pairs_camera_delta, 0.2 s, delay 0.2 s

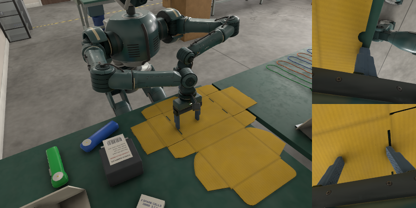R 134 74 882, 9 82 57, -88 34 -34, 90. L 128 -64 1050, 0 70 71, -48 -63 61, 0. Base. Camera 1441, -5 -77 -64

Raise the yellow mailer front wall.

R: position x=+0 y=+14 z=+12 rotation rx=+0.6 ry=-0.3 rz=+0.3 grip=+1 | L: position x=+3 y=-9 z=-17 rotation rx=-0.6 ry=+0.0 rz=+0.0 | base forward=+0 left=+0 turn_left=+0.0
